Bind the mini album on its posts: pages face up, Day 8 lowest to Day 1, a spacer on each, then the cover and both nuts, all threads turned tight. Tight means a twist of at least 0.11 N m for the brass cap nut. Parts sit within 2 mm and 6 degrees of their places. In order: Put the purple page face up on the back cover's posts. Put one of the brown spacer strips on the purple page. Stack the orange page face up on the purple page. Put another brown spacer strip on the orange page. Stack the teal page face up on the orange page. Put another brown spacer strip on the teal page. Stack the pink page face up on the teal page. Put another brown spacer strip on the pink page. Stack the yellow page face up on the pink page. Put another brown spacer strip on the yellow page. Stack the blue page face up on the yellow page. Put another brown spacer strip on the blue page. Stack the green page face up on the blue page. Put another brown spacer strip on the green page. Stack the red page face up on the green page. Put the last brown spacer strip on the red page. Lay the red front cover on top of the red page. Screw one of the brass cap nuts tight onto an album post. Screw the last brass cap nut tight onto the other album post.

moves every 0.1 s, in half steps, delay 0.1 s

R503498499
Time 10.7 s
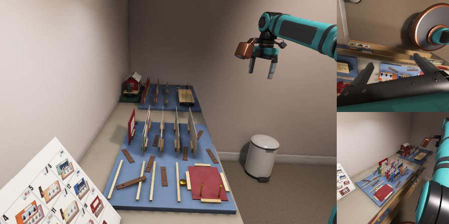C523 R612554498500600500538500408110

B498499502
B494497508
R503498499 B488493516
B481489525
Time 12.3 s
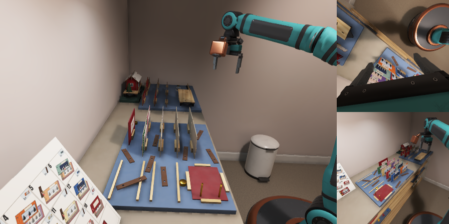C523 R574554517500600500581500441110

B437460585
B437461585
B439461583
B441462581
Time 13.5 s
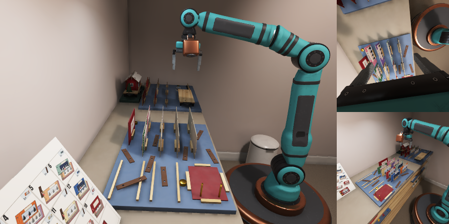C523 R524554511500600500600500500110

B480489527
B486492518
B492496510
hold
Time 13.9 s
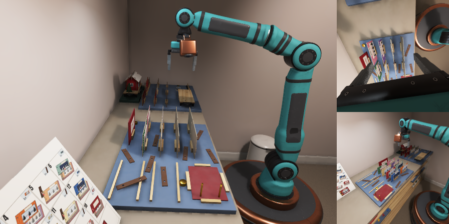C523 R519554509500600500600500507110

hold
hold
hold
E500502
E499518
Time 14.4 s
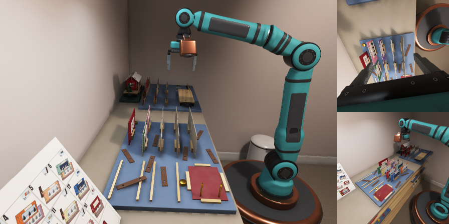C523 R519554508500600500600500508110

E496548
E493582
E491608
E490616
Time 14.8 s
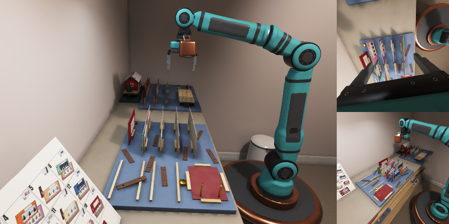C523 R519554508500600500600500508110

E491606
E494577
hold
hold
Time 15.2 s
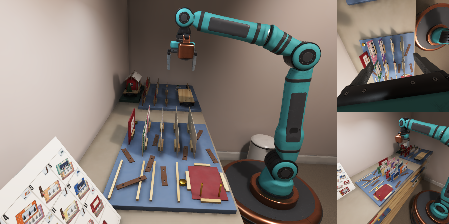C523 R519554508500600500600500508110

hold
hold
hold
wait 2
R498508498
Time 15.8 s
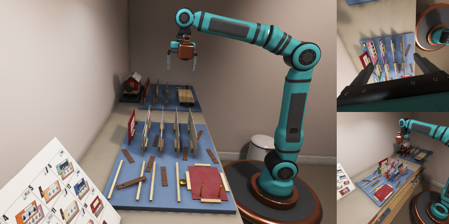C523 R519554508500600500600500508110

R490522495500502500460
R477550488500504500460
R465574481500504500460
R457594475500506500460
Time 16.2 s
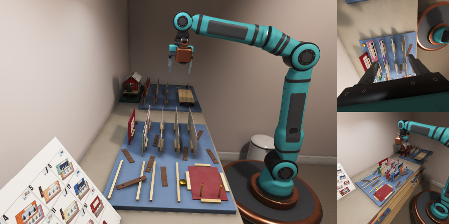C523 R516560507500600500600500506072

R453602473500506500460
R451604474500506502500
R451606472498506502500
R453604473498506502500
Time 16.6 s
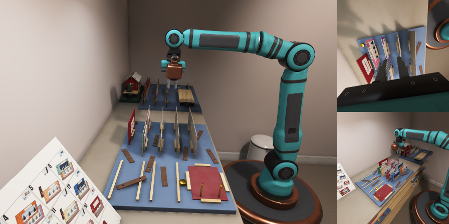C523 R508578502500600501600500503024

R456598475498506500500
R466584482500504500500
R476564488
R490538494500502502500
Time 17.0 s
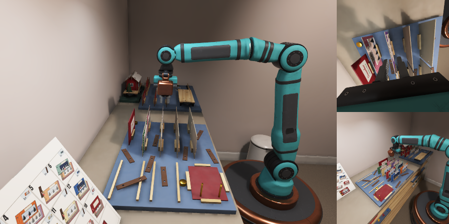C523 R500595498501600500600499499024

R496520498
hold
hold
hold
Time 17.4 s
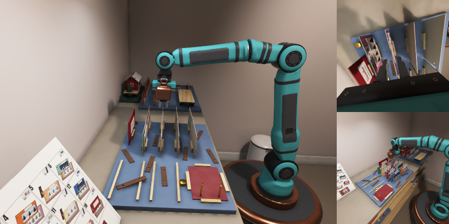C523 R499599497500600500600500498024

hold
hold
hold
R504496502
hold
hold
hold
R502498502
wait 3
